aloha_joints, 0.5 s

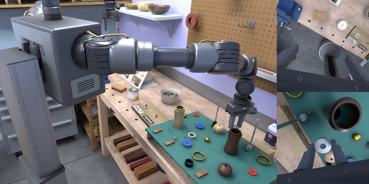R joints 91 50 -118 58 -66 15 40, 561 -560 153, 1 0 -100, -88 47 0, 38. L joints 136 26 -130 89 -75 40 144, 554 289 468, 0 0 -100, 0 -100 0, 110. Torso joints 920. Base. Camera -319 -783 725, 65 61 -45, 69 -72 1
[2.366, 0.448, -2.276, 1.546, -1.301, 0.707, 2.509, 1.00, 1.595, 0.866, -2.066, 1.017, -1.160, 0.257, 0.696, 0.34, 0.920, 0.000, 0.000, 0.000]

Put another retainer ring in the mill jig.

[2.366, 0.448, -2.277, 1.545, -1.301, 0.706, 2.508, 1.00, 1.747, 0.883, -2.094, 1.311, -1.219, 0.203, 0.526, 0.30, 0.920, 0.000, 0.000, 0.000]
